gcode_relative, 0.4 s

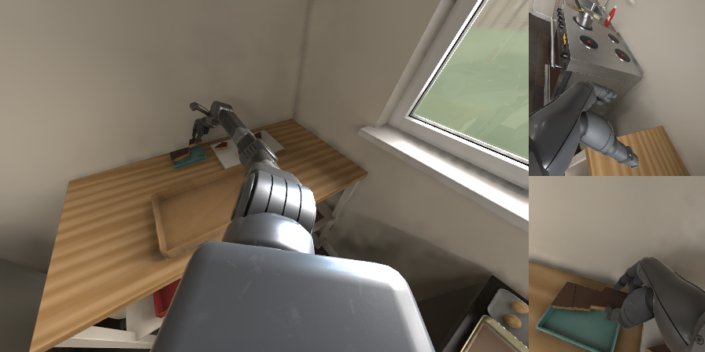R 431 -754 73, 42 34 -84, 62 -78 -1, 17, tips 15 25 124, 15 68 125, 6 45 63, -10 43 56, -22 42 51. L 441 32 301, 46 -81 -36, -84 -53 12, 96, tips 15 12 123, 21 -106 124, 4 -106 125, -13 -107 122, -28 -104 102. Base. Head -82 45. Camera 15 -84 558, 8 -70 -71, -99 -14 3

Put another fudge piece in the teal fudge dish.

T1 G91 G1 X6.5 Y3.0 Z-11.4 A-0.2 B0.1 C0.4 S2.0
T2 G91 G1 X0.5 Y0.1 Z-0.2
